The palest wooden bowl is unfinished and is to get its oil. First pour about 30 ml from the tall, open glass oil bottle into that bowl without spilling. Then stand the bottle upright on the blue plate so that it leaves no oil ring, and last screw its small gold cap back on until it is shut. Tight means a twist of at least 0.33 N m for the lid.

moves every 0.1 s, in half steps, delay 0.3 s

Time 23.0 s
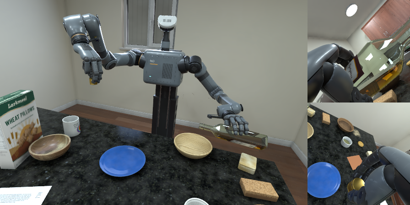C521 R446541414500600500569500428023t517525624i525564625m506565624r486543556e435533507 L602598414497558418511581557056t517490624i527419625m506418624r484417621e628588552

L499490502499500493500i500520497r499505500
L499488502499500493500i500520497r499505500
L499490502498500495500i500520497r499505500
Li500520497r499505500
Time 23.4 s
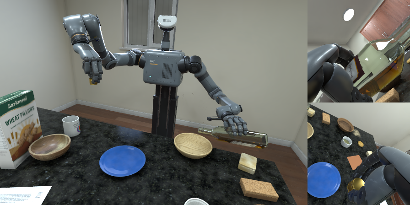C521 R446541414500600500569500428023t517525624i525564625m506565624r486543556e435533507 L602598413501556417517582555056t517490624i527419625m506418624r484417621e627588552

Rt503532488 Li500520497r499505500
Li500519497r499505500
Li500519497r498505500
Li500520497r498505500
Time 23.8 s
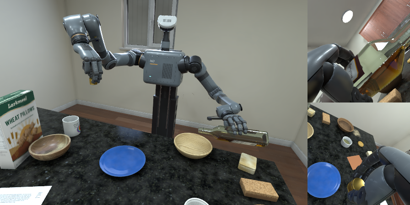C521 R446541414500600500569500428023t517525624i525564625m506565624r486543556e435533507 L602598413503555417518582555056t517490624i527419625m506418624r484416621e627588552

Li500520497r498505499
Li500519497r498505499
Li500519497r498505500
Li500519497r498505500
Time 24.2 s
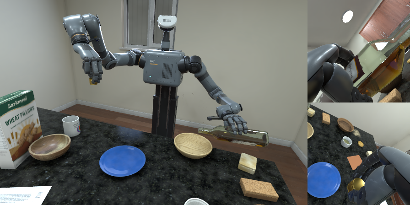C521 R446541414500600500569500428023t517525623i525564625m506565624r486543556e435533507 L602598413503555417518582555056t517490624i527419625m506418624r484416621e627588552

Li500520497r498505500
Li500520497r498505500
L498492504499500497500i500519497r498505500
L498490504498500495500i500519497r498505500
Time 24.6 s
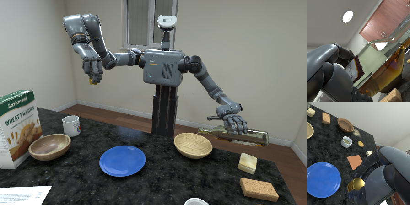C521 R446541414500600500569500428023t517525623i525564625m506565624r486543556e435533507 L602598413503555417518582555056t517490624i527419625m506418624r484416621e627588552

Li500519497r498505500
Li500519497r498505500
Li500519497r498505500
Li500519497r498505499
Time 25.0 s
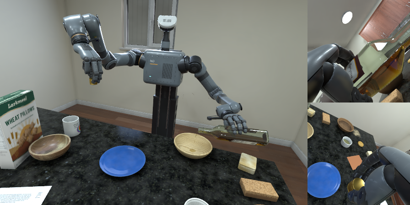C521 R446541414500600500569500428023t517525623i525564625m506565624r486543556e435533507 L602597414504555416520582554056t517490624i527419625m506418624r484416621e627588552

Li500519497r498505499
Li500519497r498505500
Li500519497r498505500
Li500519497r498505500
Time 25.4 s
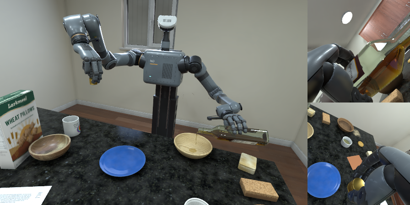C521 R446541414500600500569500428023t517525623i525564625m506565624r486543556e435533507 L602597413504555416520582554056t517490624i527419625m506418624r484416621e627588552

Li500519497r498505500
Li500519497r498505500
Li500519497r498505500
Li500519497r498505500
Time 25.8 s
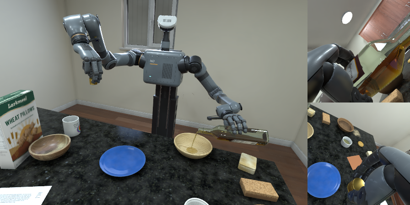C521 R446541414500600500569500428023t517525623i525564625m506565624r486543556e435533507 L602597414504555416520582554056t517490624i527419624m506418624r484416621e627588552

Li500519497r498505500
Li500519497r498505500
Li500519497r498505500
Li500519497r498505500
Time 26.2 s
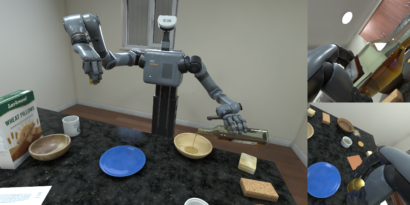C521 R446541414500600500569500428023t517525623i525564625m506565624r486543556e435533507 L602597414504555416520582554056t517490624i527419624m506417624r484416621e627588552

Li500519497r498505500
Li500519497r498505499
Li500519497r498505499
Li500519497r498505500
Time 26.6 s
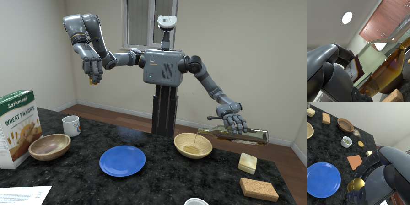C521 R446541414500600500569500428023t517525623i525564625m506565624r486543556e435533507 L602597413504555416520582554056t517490624i527419624m506417624r484416621e627588552

Li500519497r498505500
Li500519497r498505500
Li500519497r498505500
Li500519497r498505500
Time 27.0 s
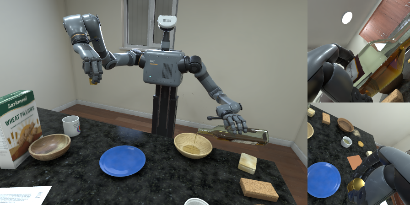C521 R446541414500600500569500428023t517525623i525564625m506565624r486543556e435533507 L602597414504555416520582554056t517490624i527419624m506417624r484416621e627588552

Li500519497r498505500
Li500519497r498505500
L499494502499500502500i500519497r498505500
L499494502500500504500i500519497r498505500
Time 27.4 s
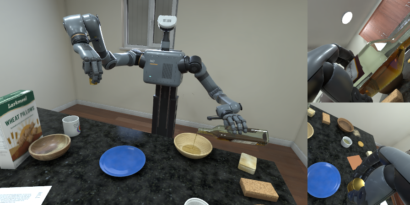C521 R446541414500600500569500428023t517525623i525564625m506565624r486543556e435533507 L602597414504555416520582554056t517490624i527419624m506417624r484416621e627588552

L499492502504500509500i500519497r498505500
L499488502505502516500i500519497r498505500
L498484504506502522500i500519497r498505500
L498484504508500527500i500519497r498505499
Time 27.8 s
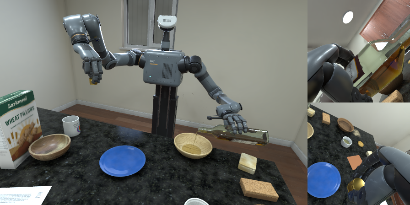C521 R446541414500600500569500428023t517525623i525564625m506565624r486543556e435533507 L602596413502556417517582555056t517490624i527419624m506417624r484416621e628588552

L498480504509500530500i500519497r498505499
L498476504509500533500i500519497r498505500
L496472503510500535500i500519497r498505500
L495466502511500538500i500519497r498505500
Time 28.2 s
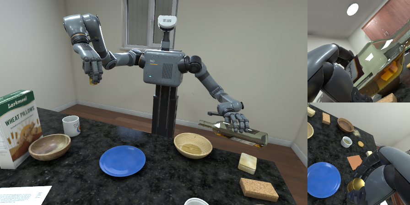C521 R446541414500600500569500428023t517525623i525564625m506565624r486543556e435533507 L601593414490559420501580560056t517490624i527419624m506417624r484416621e630586551

L487464499513502539500i500519497r498505500
L469468499512504536500i500519497r498505500
L447474496511506534500i500519497r498505500
L421480493514508528500i500519497r498505499
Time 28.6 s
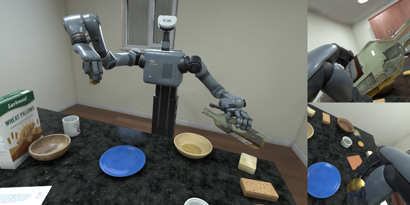C521 R446541414500600500569500428023t517525623i525564625m506565624r486543556e435533507 L599588414472561426480572567056t517490624i527419624m506417624r484416621e631584550

L402484492514512524500i500519497r498505499e454546459
R497500501 L391490490513512523500i500519497r498505499e448546453
L388492488512514520500i500519497r498505500e448540449
L388492488513514521500i500519498r498505500e448534446
